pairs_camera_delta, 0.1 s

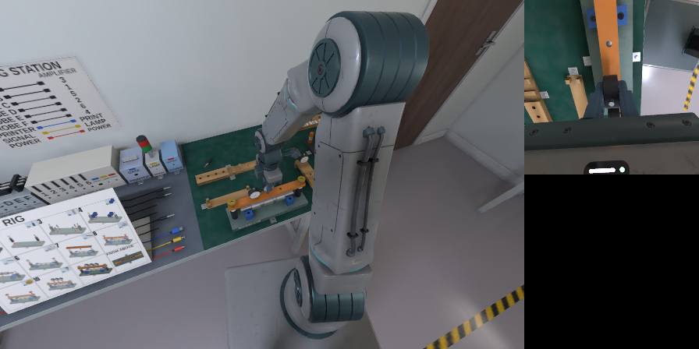R 21 41 748, 0 62 78, 37 73 -58, 18. Base. Head -9 52. Camera 774, 0 -62 -78

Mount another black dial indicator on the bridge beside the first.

position x=+0 y=+4 z=+5 grip=-18 | base forward=+0 left=+0 turn_left=+0.0 | head pan=+0.1 tilt=+0.0
